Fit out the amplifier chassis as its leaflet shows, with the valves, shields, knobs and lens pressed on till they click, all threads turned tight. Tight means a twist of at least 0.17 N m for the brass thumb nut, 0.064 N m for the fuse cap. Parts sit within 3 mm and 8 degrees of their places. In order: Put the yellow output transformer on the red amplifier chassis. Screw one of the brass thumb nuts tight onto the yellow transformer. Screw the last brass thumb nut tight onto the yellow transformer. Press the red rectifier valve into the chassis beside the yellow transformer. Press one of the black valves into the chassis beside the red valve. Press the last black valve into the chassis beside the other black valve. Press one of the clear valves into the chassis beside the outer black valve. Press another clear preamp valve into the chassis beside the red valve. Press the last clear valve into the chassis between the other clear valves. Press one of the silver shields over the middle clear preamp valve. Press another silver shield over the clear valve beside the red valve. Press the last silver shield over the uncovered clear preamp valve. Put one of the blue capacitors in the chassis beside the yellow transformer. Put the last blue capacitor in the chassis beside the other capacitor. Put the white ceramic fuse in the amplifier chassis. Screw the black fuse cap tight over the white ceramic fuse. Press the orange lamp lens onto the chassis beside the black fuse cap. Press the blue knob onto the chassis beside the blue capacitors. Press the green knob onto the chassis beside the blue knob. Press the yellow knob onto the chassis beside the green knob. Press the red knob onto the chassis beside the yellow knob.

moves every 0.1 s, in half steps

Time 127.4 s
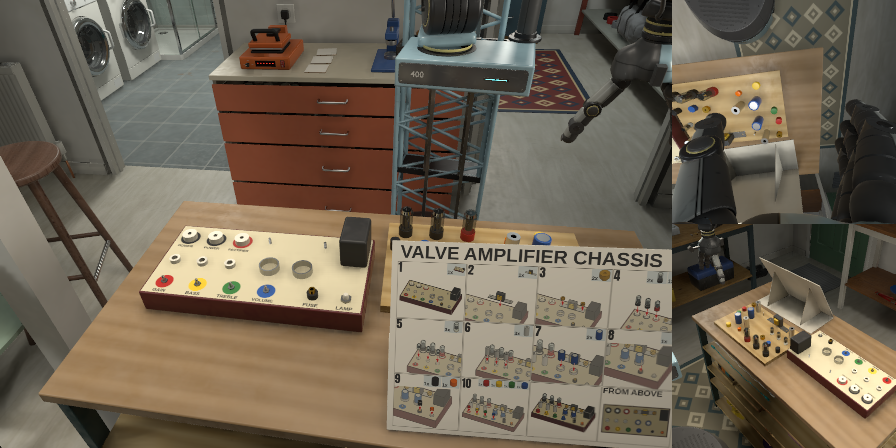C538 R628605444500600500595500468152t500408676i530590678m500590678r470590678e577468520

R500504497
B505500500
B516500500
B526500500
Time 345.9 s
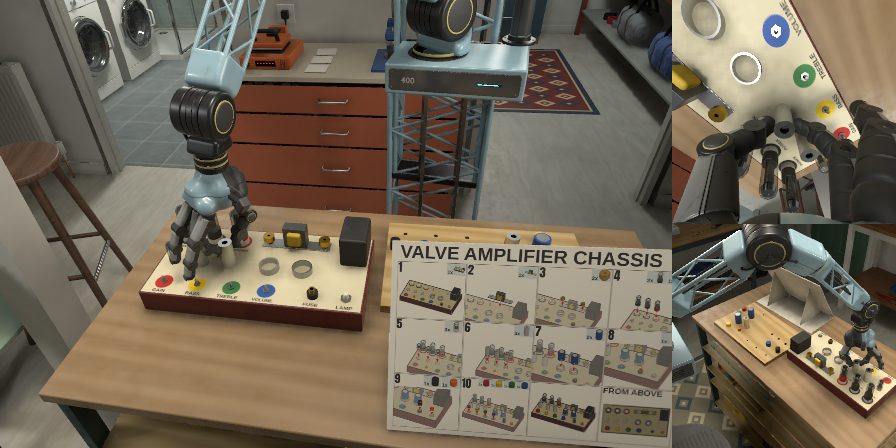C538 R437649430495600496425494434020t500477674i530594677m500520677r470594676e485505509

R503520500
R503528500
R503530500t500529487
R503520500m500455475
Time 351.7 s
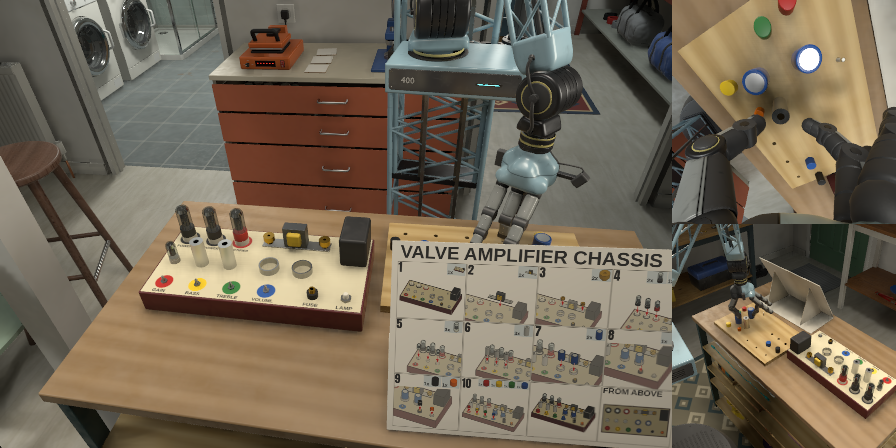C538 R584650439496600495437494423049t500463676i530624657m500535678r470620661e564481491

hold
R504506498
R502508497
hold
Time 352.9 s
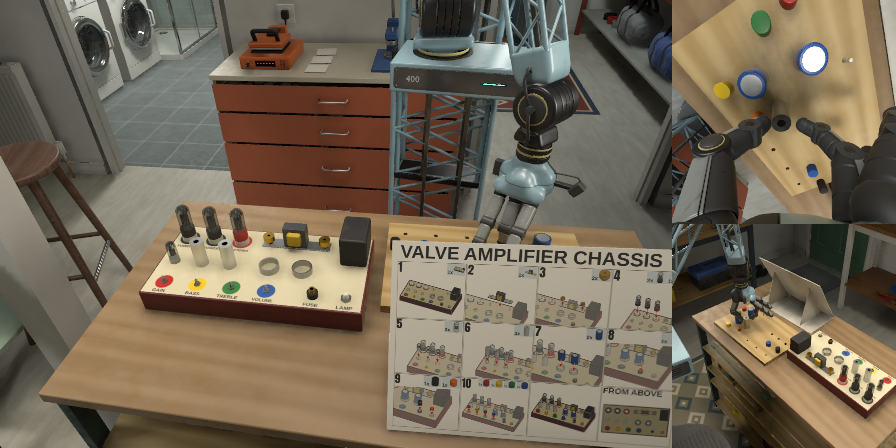C538 R584655439497600496438495422030t500472676i530624657m500525678r470620661e562485486

R507522498t500508498i500498502m500488496r500504497
Rt500518493i500494505m500472488r500501499
R507508501t500528487i500493506m500460478r500496503
Rt500526488i500492506m500463480r500492506
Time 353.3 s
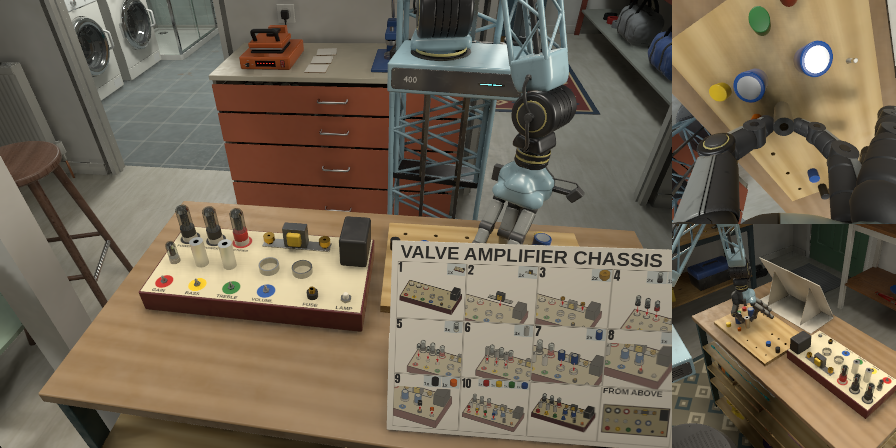C538 R584658439497600496438495422020t500477675i530620661m500520677r470620661e564486485

Rt500526489i500492506m500462481r500492506
Ri500492506m500463481r500492506
R502502497i500492505m500462481r500492505
R500486497i500492505r500492505
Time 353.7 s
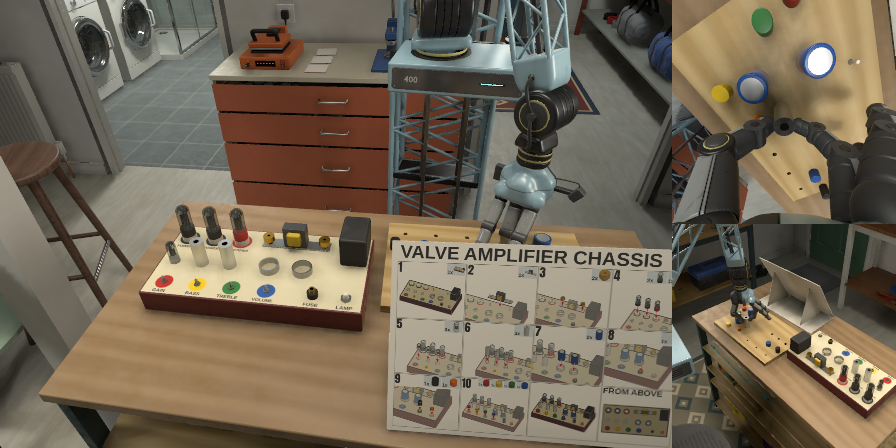C538 R585658439497600496438494422019t500477675i530610669m500520677r470610669e565486485

R495466496i500492505r500492505
R483440496500498500500t500525489i500492505m500463481r500492504
R468424495500496500500e445446572
R447420493501490498500e435446578
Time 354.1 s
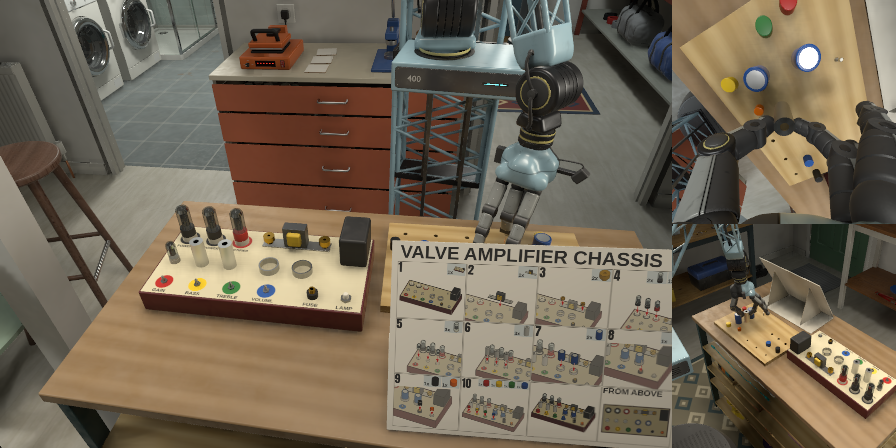C538 R583646439496600495439493421019t500477675i530600674m500520677r470599674e558479494

R424426493501486498500t500524490i500499500r500496502e435450578
R409440492501484498500e439458574
R405454494503482500500i500499500r500496502e442468566
R404466495502480501500i500497501e443478559
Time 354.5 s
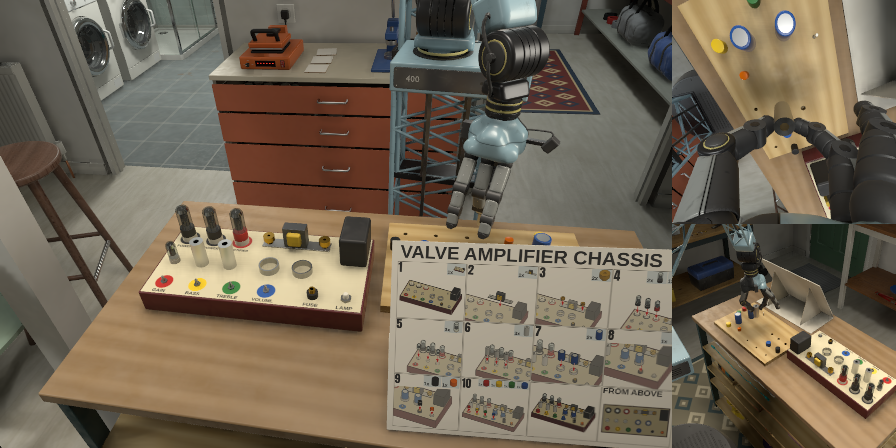C538 R564632438498600495449494414019t500477675i530599675m500520677r470596676e544473506

R401474495502480501500
R401484495500480500500i500497501m500464482
R404490495500480500500
R406494496500478503500
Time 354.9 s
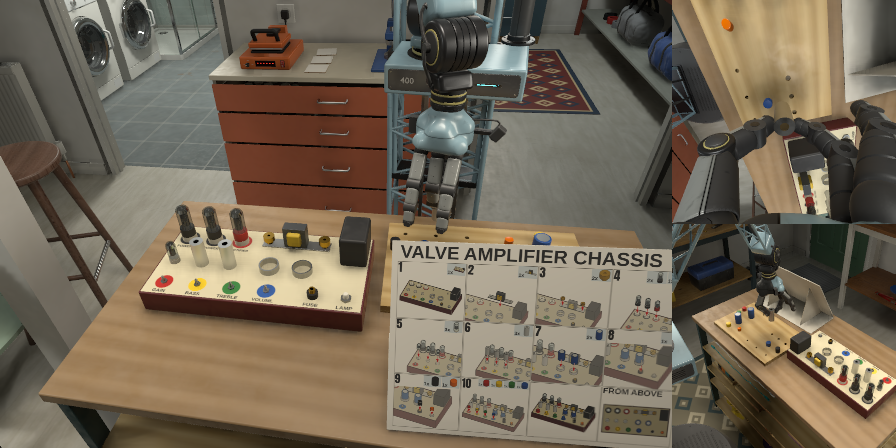C538 R541627437499600494462495408019t500477675i530595676m500520677r470595677e533471514

R401496495500478503500
R391500495502480501500
R387502494500480500500e416518535
R388502493500480500500e416522535
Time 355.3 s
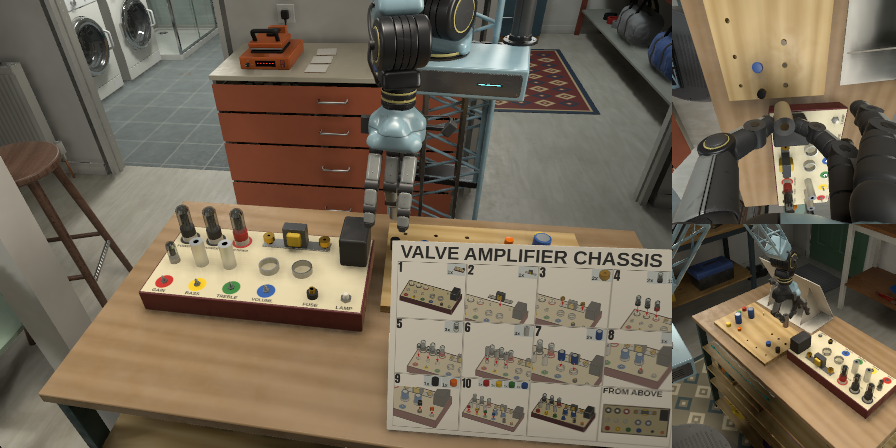C538 R519626437499600494478494403019t500477675i530595676m500520677r470595677e520473519

R390502494500480500500e417524534
R395500493500478503500e420526533
R394500495500478503500
R391500495499480502500
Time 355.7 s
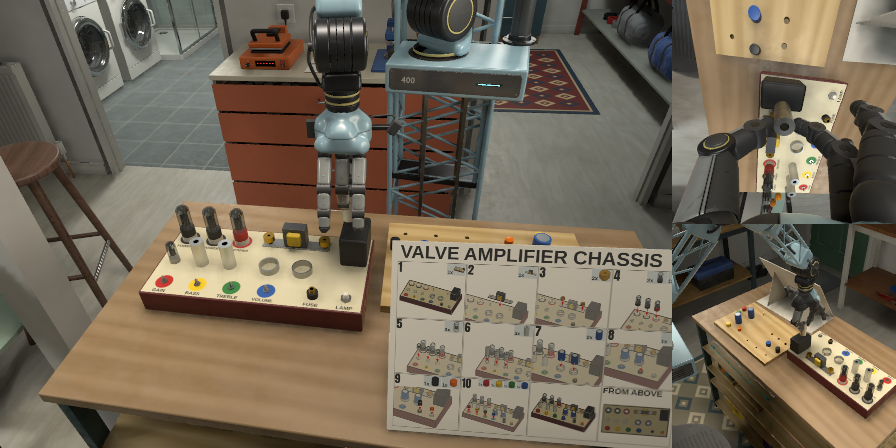C538 R495625436500600494493494400019t500477675i530595676m500520677r470595677e506478524

R391500495500480500500
R394500495500478500500
R393500494499478502500
R391500495500480503500e425548530
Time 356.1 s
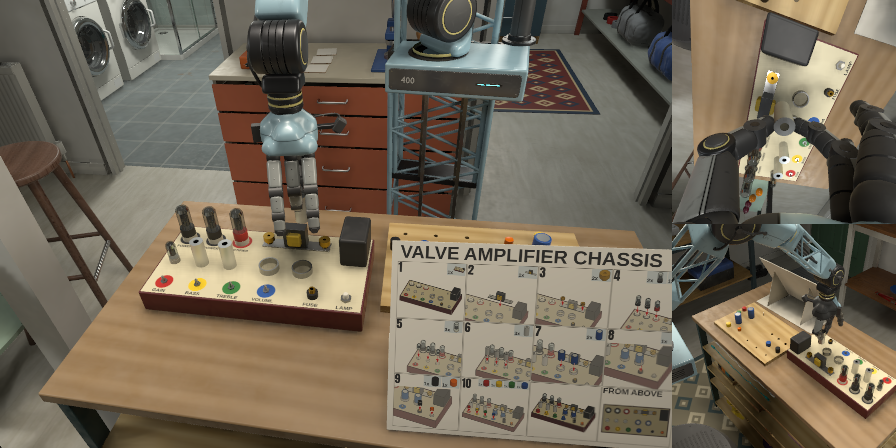C538 R472625436501600494509494401019t500477675i530595676m500520677r470595677e494485528

R391500495502480501500
R391500495500480500500
R391500495499478502500
R394500495499478502500
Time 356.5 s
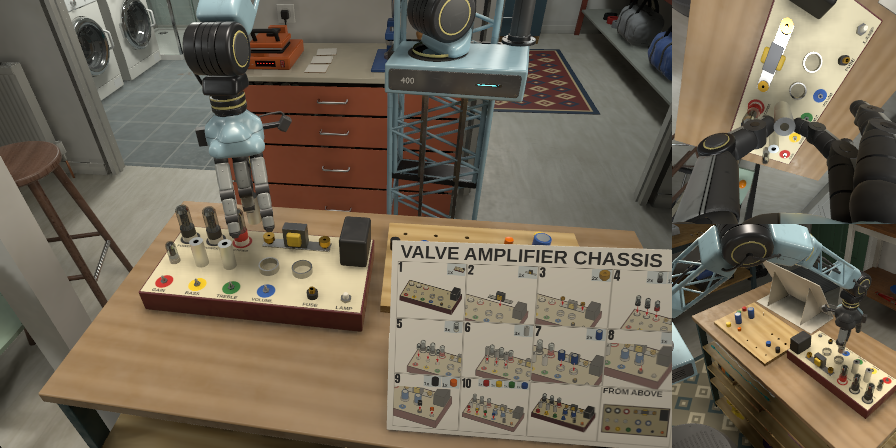C538 R448624435502600494525494403019t500477675i530595676m500520677r470595677e482494531

R394500495499480502500
R393500494500480500500e434572512
R393500494502478501500e437578506
R394506495500478503500e442582499
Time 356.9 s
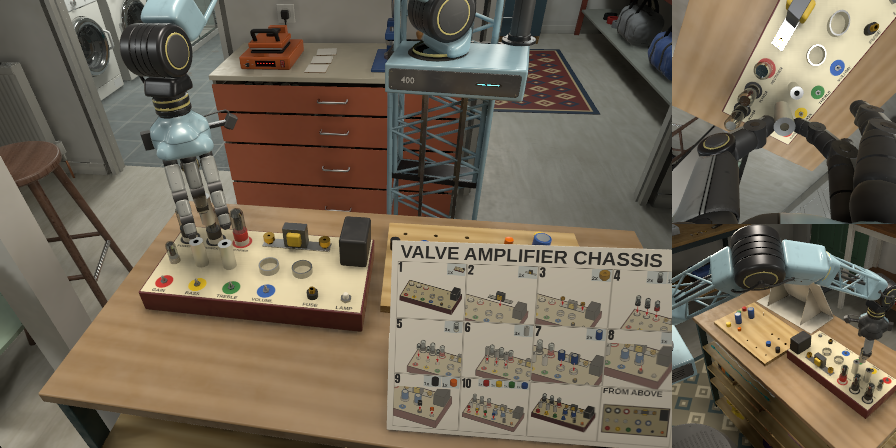C538 R425623434504600495540494408019t500477675i530595676m500520677r470595677e471506532

R398514496500480503500
R416528497499484502500
R438542497499488502500
R468542498
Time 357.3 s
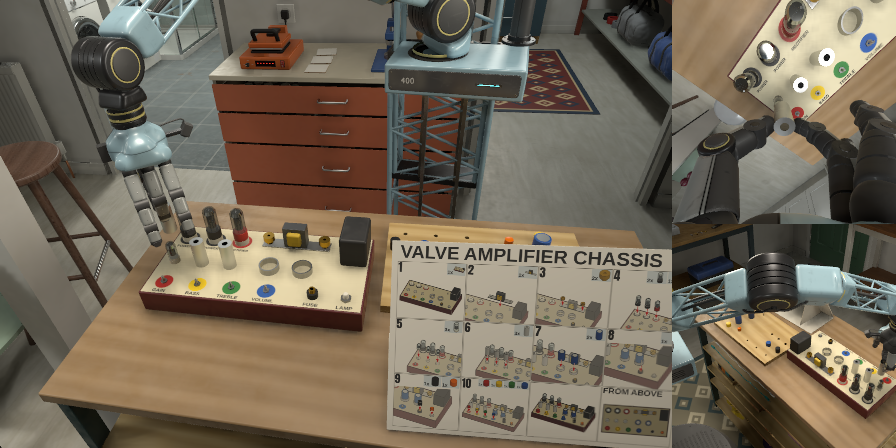C538 R406629434504600495551494414019t500477675i530595676m500520677r470595677e464520530

R491530498500498503500
R502518497
R504512498
R503508500
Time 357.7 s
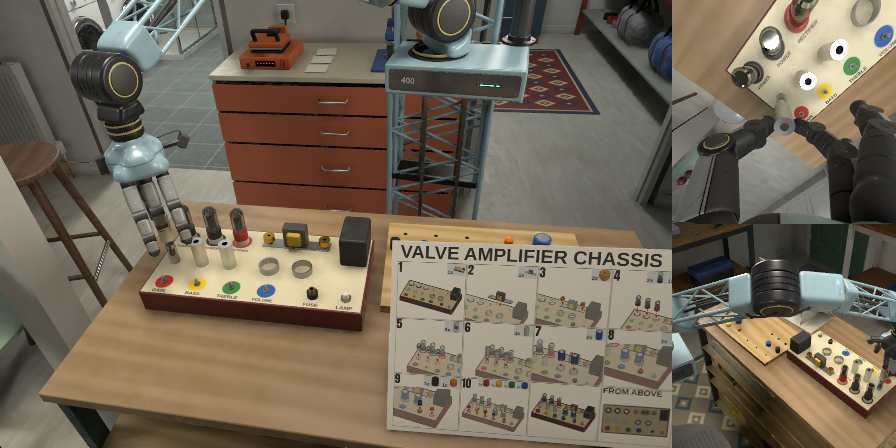C538 R405633434504600495552494415019t500477675i530595676m500520677r470595677e463523528

hold
hold
hold
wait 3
R501500498
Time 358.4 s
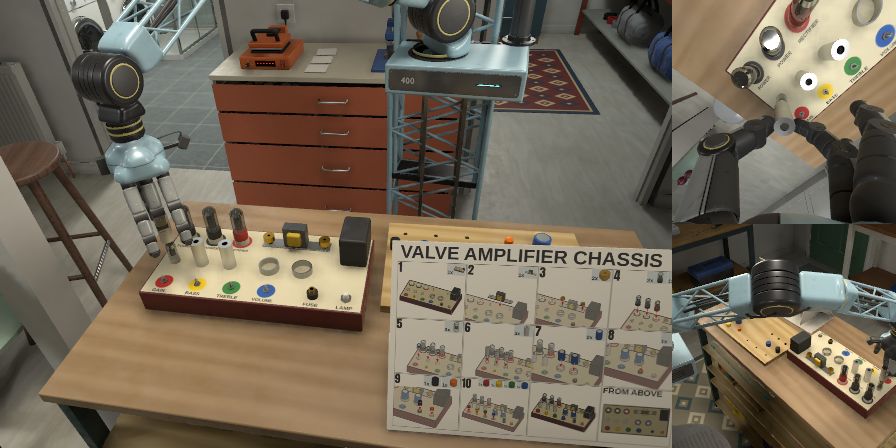C538 R405633434503600495552494415019t500477675i530595676m500520677r470595677e463523529

R498498499
hold
hold
hold
R504510501498500499500
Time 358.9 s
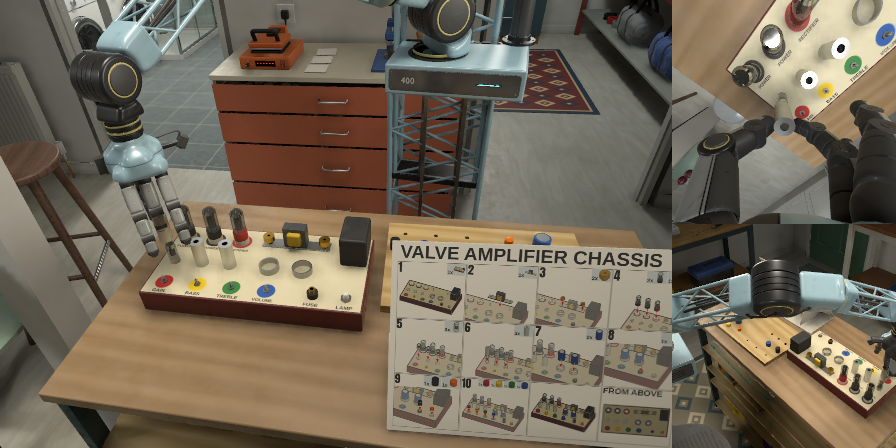C538 R404633434503600495552494415019t500477675i530595676m500520677r470595677e463523528

R504522501496500499500
R504532501
R503536500
R503538500
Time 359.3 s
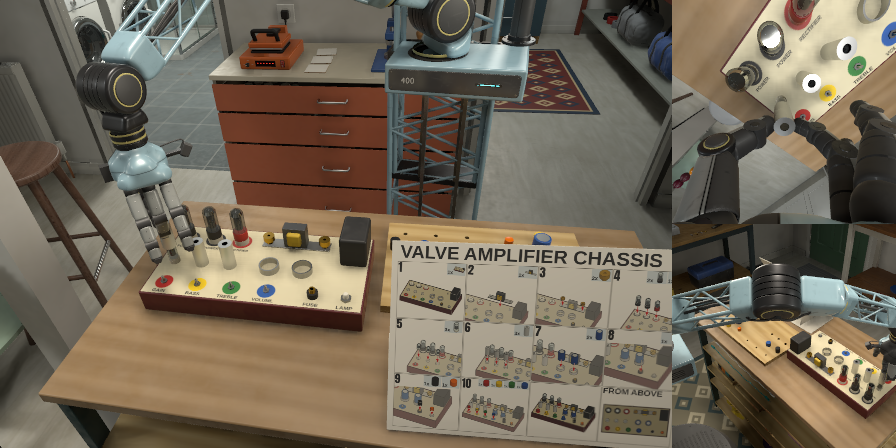C538 R405639434504600493552492415019t500477675i530595676m500520677r470595677e461525529

R503538500
R503536500e478544503
R502532497
R501526498
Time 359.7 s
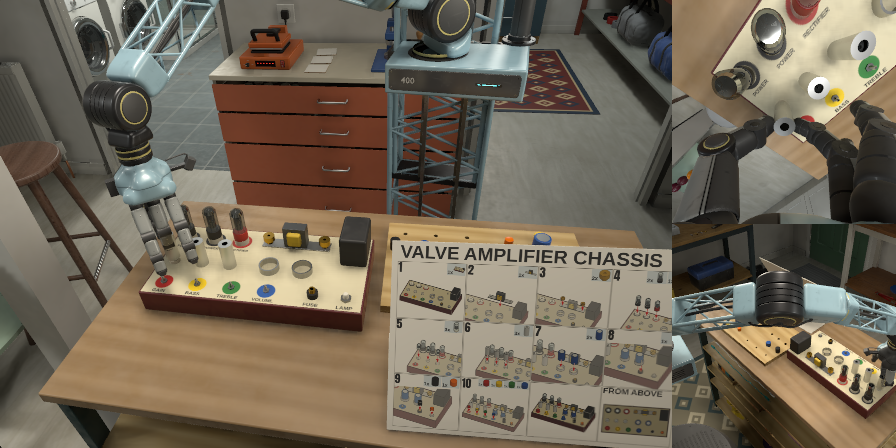C538 R404646434504600493552492415019t500477675i530595676m500520677r470595677e459529528

R503520500
R503520500
R503520500
R503526500
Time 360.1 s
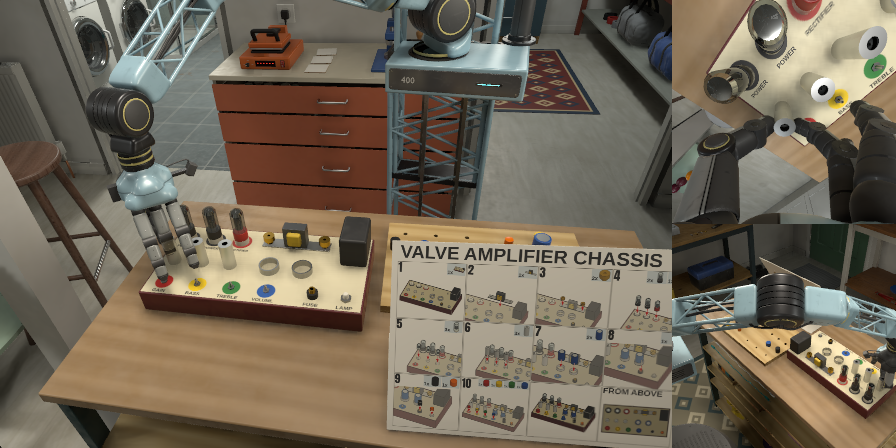C538 R404649434504600493552492415019t500478675i530595676m500520677r470595677e459531528

R503528500
R504516501t500525489m500463481
R504504501t500526489m500461480
R503502500t500526488
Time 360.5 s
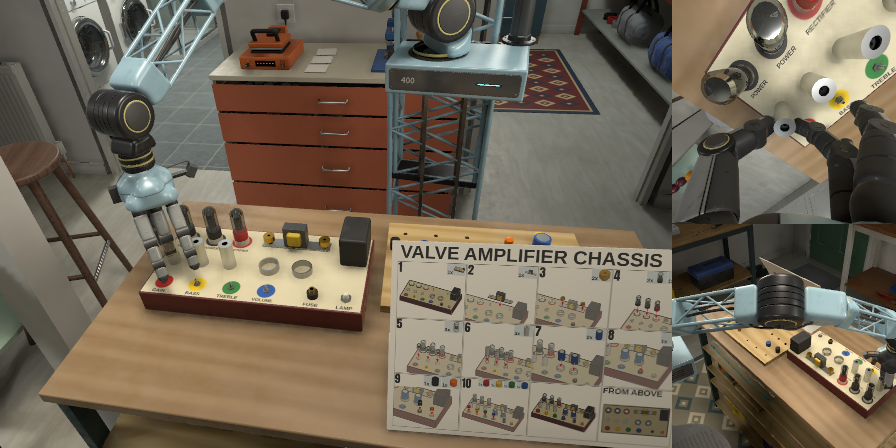C538 R404649434504600493552492415018t500478675i530595676m500519677r470595677e459531528

Rm500461479
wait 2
R504502501t500514495m500479492
R504500501t500499500m500499500
R503498500m500500501
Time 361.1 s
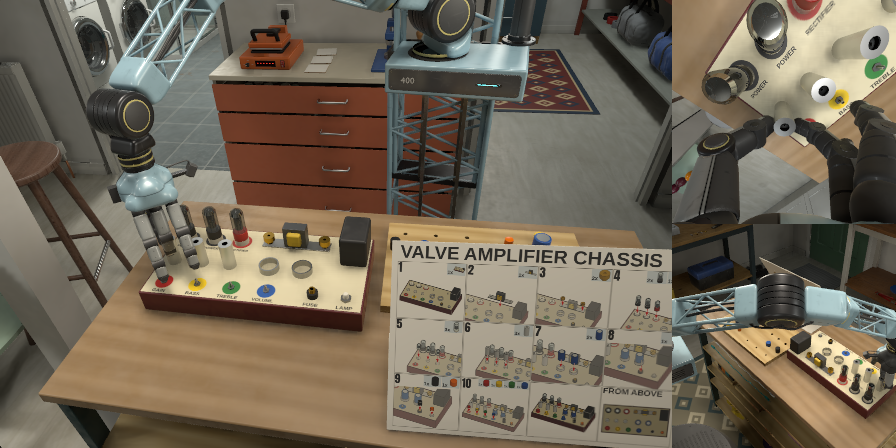C538 R404649434504600493552492415021t500477675i530595676m500520677r470595677e459531528

Rm500500499
R503498500t500500499m500500499
R503496500t500500499
R503482500t500496500i500502499m500504500r500502499
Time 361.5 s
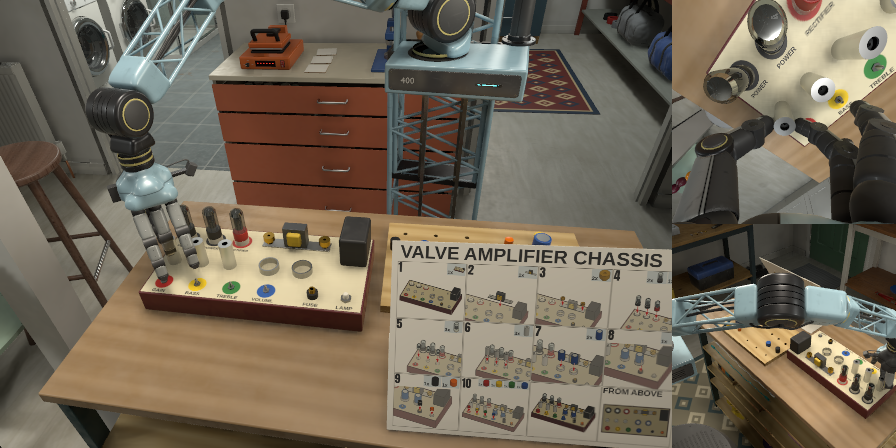C538 R404648434504600493552492415024t500475675i530595676m500522677r470595677e459530528

R506464499t500490500i500515492m500510500r500516491
R514440501t500486501i500517491m500514501r500520488
R528424500t500487501i500516490m500513501r500519488
R558426501t500492501i500515489r500514490e511458524
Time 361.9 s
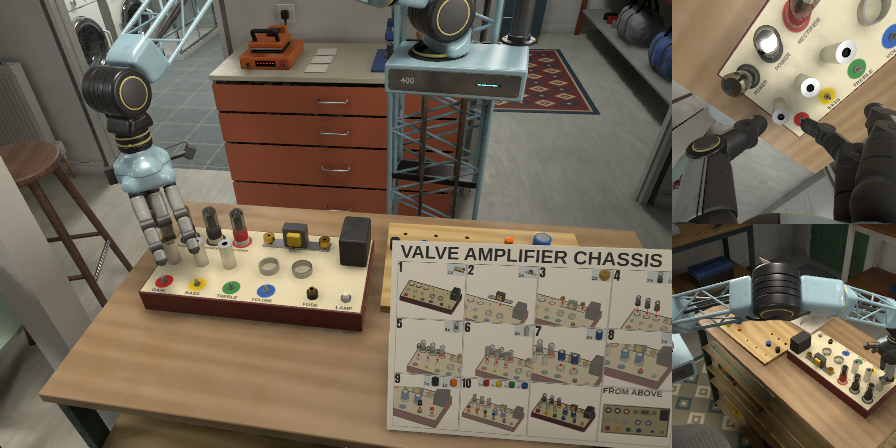C538 R407637434504600493552492415049t500463676i530611668m500535678r470613666e462522530

R586444502500498500500i500513490r500510492
R604468504r500507494
R611484502501498498500t500499500
R615500500i500502498
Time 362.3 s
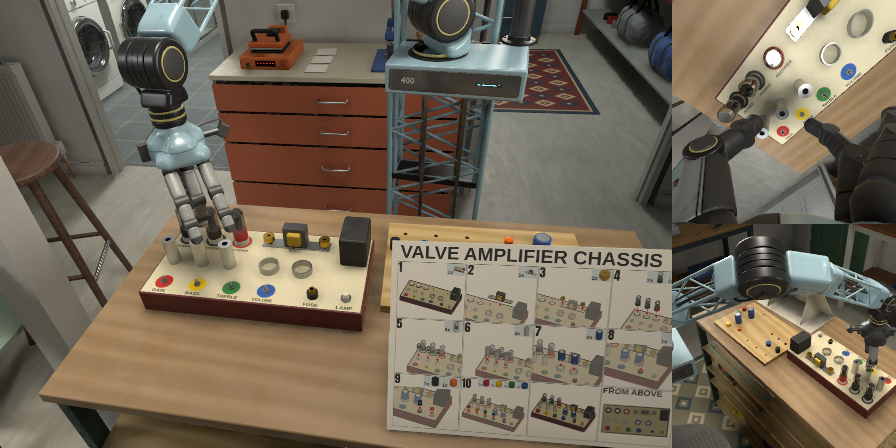C538 R427628435503600493553492415056t500459676i530623658m500539678r470623658e470508534

R614506501501498498500e517472508
R616508503e517474508
R614508504e516476505
R614510504503498500500e519478502
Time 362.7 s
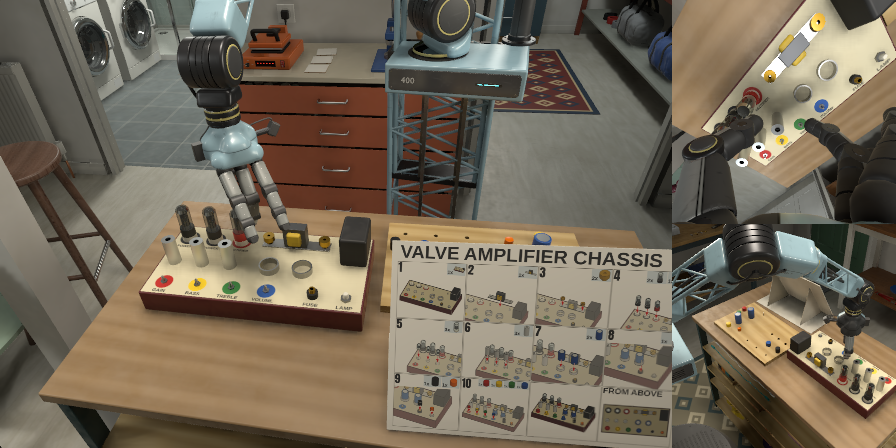C538 R451630435503600493553493416056t500459676i530624657m500539678r470624657e477498533

R616510503
R614508501
R613508503
R613508503501498498500
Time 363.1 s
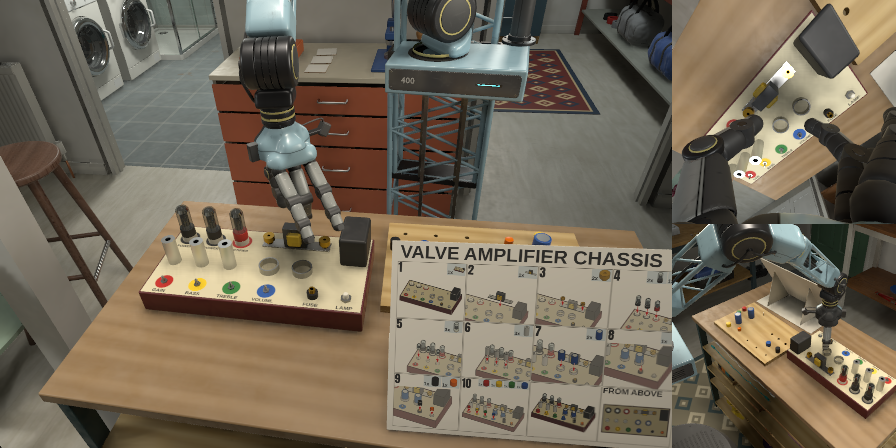C538 R475631436503600494554494416056t500459676i530625657m500539678r470624657e487491529

R614510501e519484495
R616510503e521486493
R613510503500498500500e523484490
R614510501e526486487
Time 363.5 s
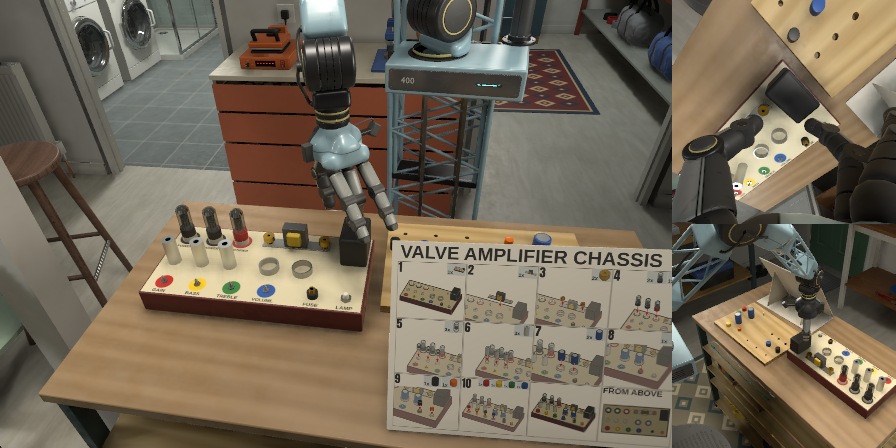C538 R498633436503600494555494417056t500459676i530625657m500539678r470624657e496486524

R614508501501498498500
R616510503501498498500
R616510503
R616510503500498500500
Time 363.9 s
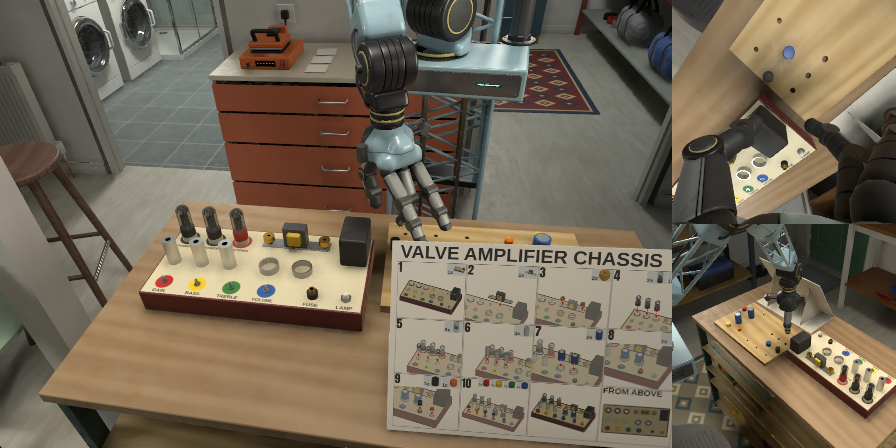C538 R522634437503600495556494417056t500459676i530625657m500539678r470624657e507482517

R614510501
R613510503501498498500e527496483
R614510501501498498500e527498483
R613510503e531496481
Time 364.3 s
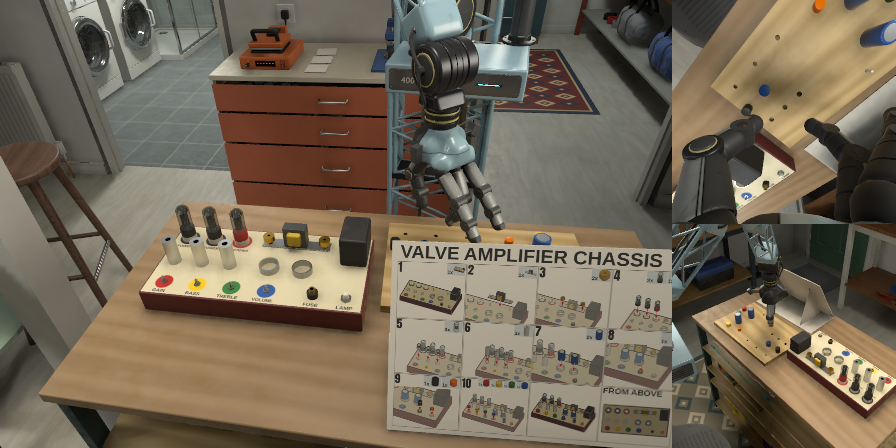C538 R546636438503600495557494418056t500459676i530625657m500539678r470624657e518480509

R614510501502498501500e536496480
R614510501
R616512503501498498500
R616510503
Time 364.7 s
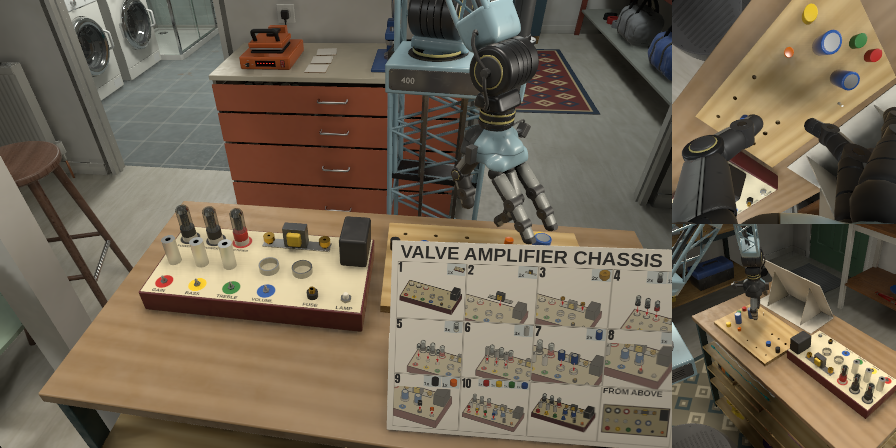C538 R570637438503600496558495419056t500459676i530625657m500539678r470624657e531480501

R613512503
R611518502500498500500
R607526501e540510473
R587542500500498500500
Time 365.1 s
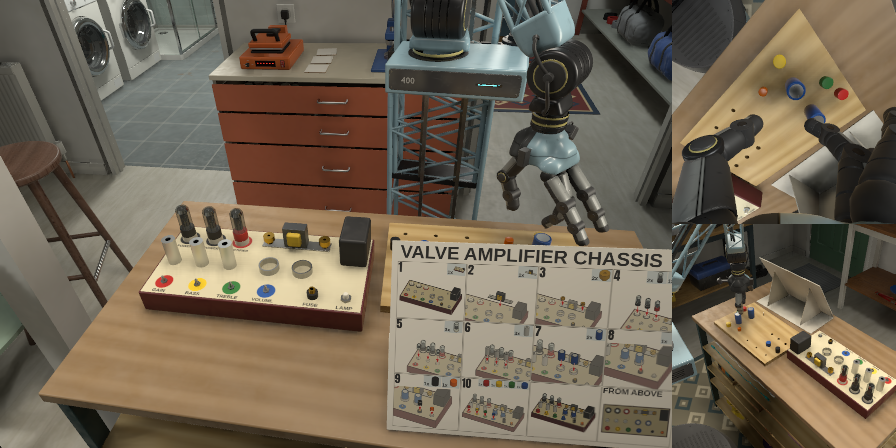C538 R593640439503600496559495419056t500459676i530625657m500539678r470624657e545483492

R560556502
R531552499
R507540498
R494522495
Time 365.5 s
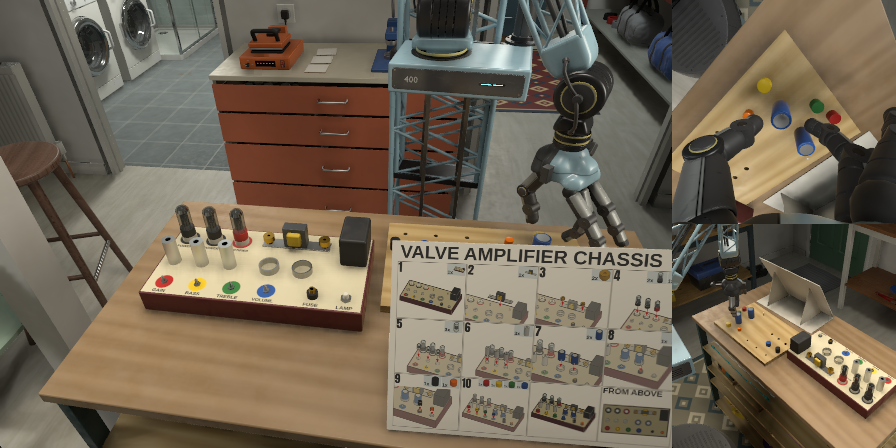C538 R602650439502600496559496419056t500459676i530625657m500539678r470624657e551488484

R491512495
hold
hold
hold
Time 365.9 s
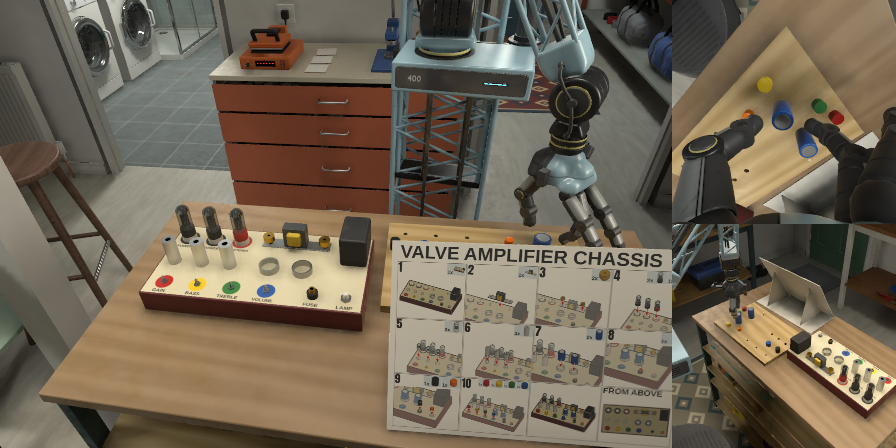C538 R601651439503600496559495419056t500459676i530625657m500539678r470624657e549489484

hold
hold
hold
hold
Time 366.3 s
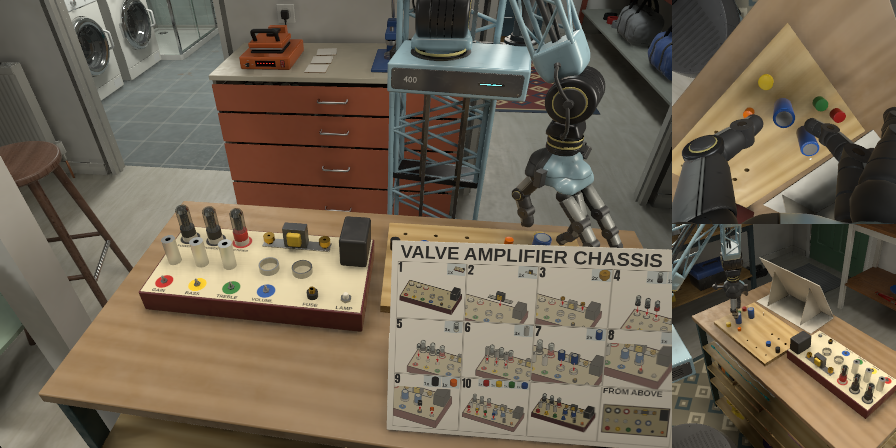C538 R600651439503600496559495419056t500459676i530625657m500539678r470624657e551489484

hold
R511504499
R513506500
R511506499
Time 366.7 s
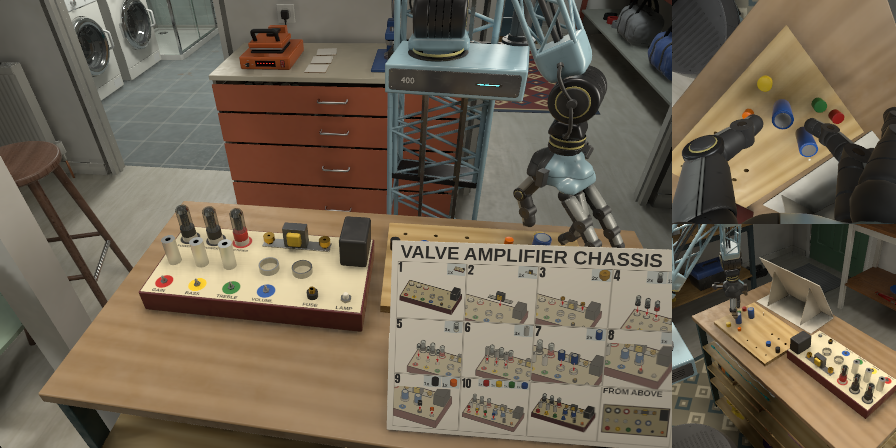C538 R601651439503600496559495419056t500459676i530625657m500539678r470624657e553489483

hold
hold
hold
R492516494t500501500m500499500
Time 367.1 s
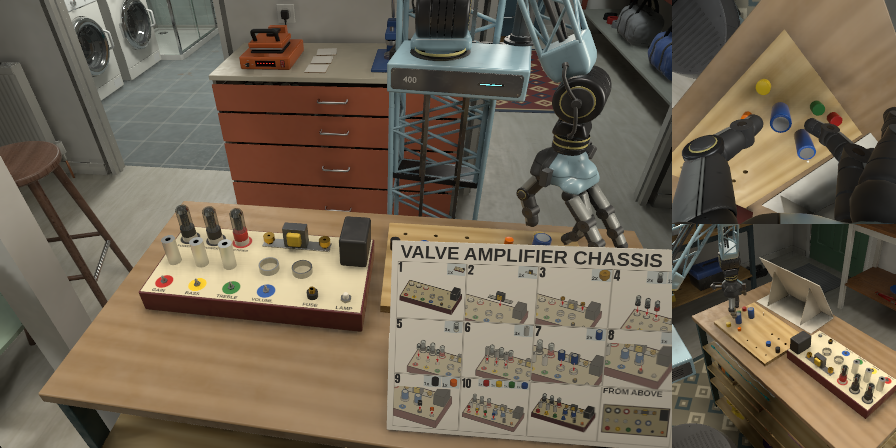C538 R603651439503600496559495419056t500459676i530625657m500539678r470624657e553489483

R486526492t500505500m500496500
R485532493t500508500m500492500
R487532494t500511500m500490500
R491530495t500512500m500489500
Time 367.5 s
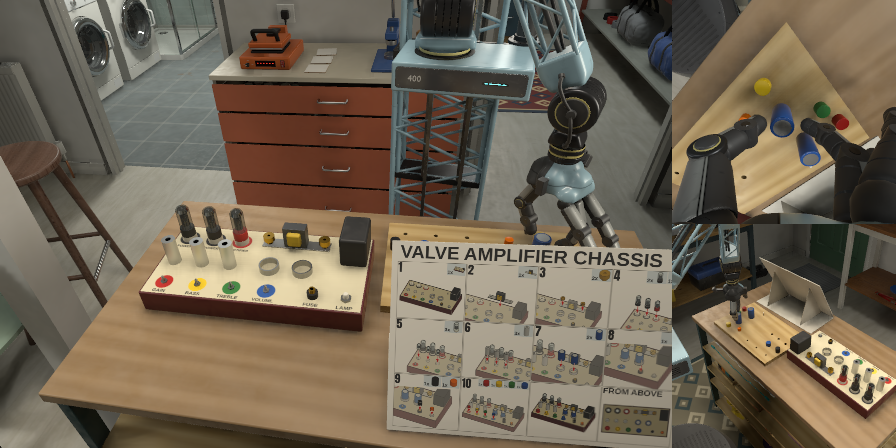C538 R602656439503600496559495419043t500466676i530625657m500532678r470624657e551492480

R492524494t500501500m500499500
R498514496t500506498i500497503m500492498r500498502
Rt500512496i500495505m500481494r500495504
Rt500520493i500493506m500471489r500492506
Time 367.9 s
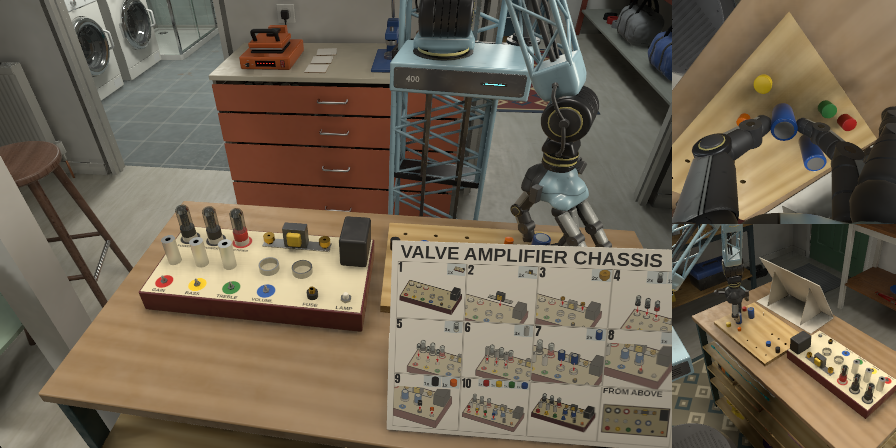C538 R600659438503600496559495419030t500472675i530623659m500525677r470622659e552494479

Ri500492506r500492506
Rt500519493i500492506m500473489r500492506
R506500499i500492506r500492505
R498486499i500492505r500492505
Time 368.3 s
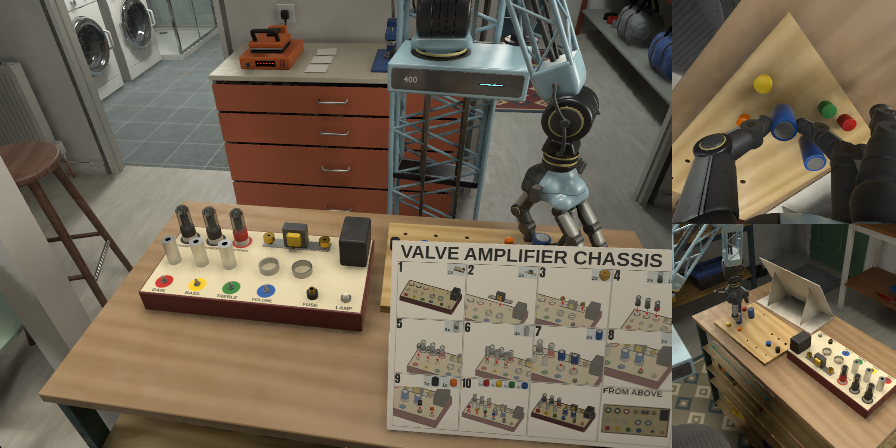C538 R600659438503600496559495419028t500473675i530613666m500524677r470612666e553493479

R487470497i500492505r500492505
R458462492i500492505r500493504e438466545
R426464487i500492505r500493504e417470549
R403468484i500493504r500493504
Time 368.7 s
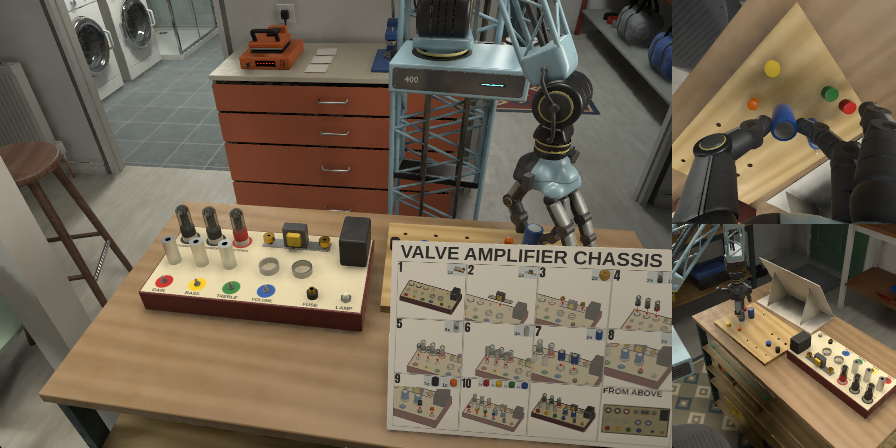C538 R592651438503600496559495419028t500473675i530603673m500524677r470603672e544489485

R388470483
R384472482r500494503
R387472481
R388472483e429482561
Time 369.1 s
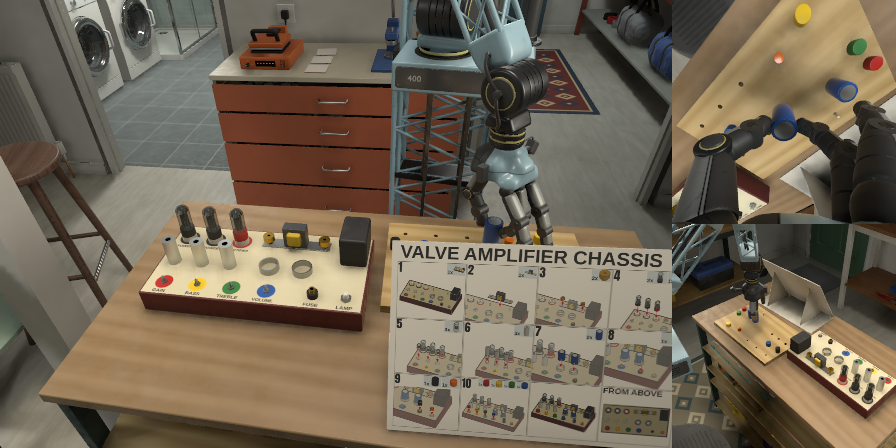C538 R569644435503600496559495420028t500473675i530599675m500524677r470596675e527486495

R394472482e434484560
R396472483500500500500
R402470485
R409468486
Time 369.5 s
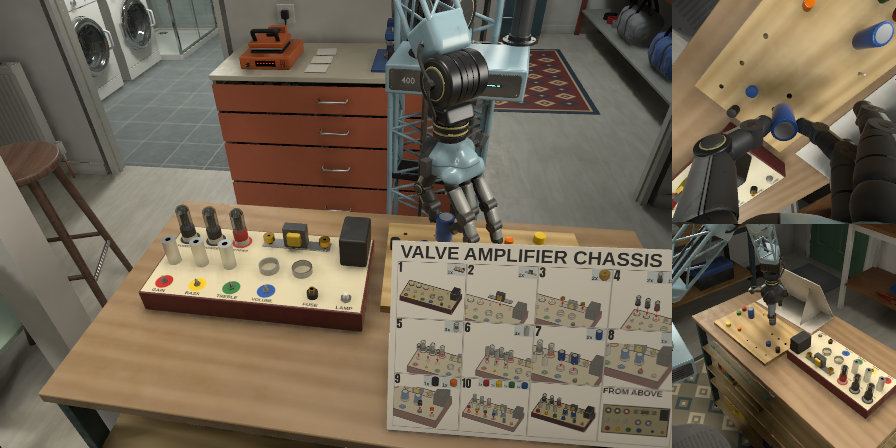C538 R544638432505600496559494419028t500473675i530599675m500524677r470595676e514485505

R413466487
R406468486
R390472484e434508554
R388474483e433512552
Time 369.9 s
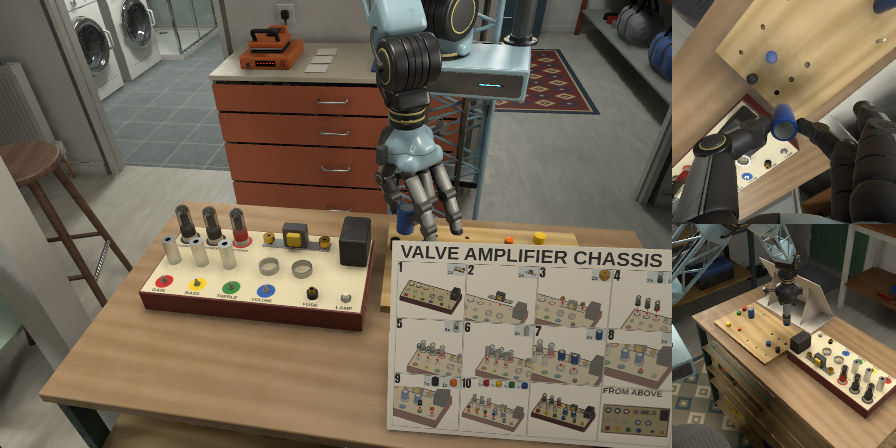C538 R524630430503600495559494420028t500473675i530599675m500524677r470595676e505484514

R390476481e438516545
R394480485
R399484486
R394496485
